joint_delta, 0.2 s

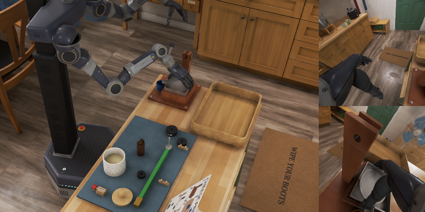R joints -21 43 -20 69 -11 -81 56, 592 53 94, 4 15 -99, 97 -25 0, 96, tips 16 -20 119, 21 114 120, 5 114 122, -12 113 118, -28 103 103. L joints 59 63 -44 103 43 -100 52, 524 349 291, 18 -27 -95, -82 -57 1, 96, tips 15 12 123, 21 -106 124, 4 -106 125, -13 -107 122, -28 -104 102. Torso joints 570. Base. Camera 694 -1633 1450, -9 73 -68, 99 15 3

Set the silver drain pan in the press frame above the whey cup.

R498500495495494501497500t495518504i500488505m501492501r501491503l500501500 B500500500
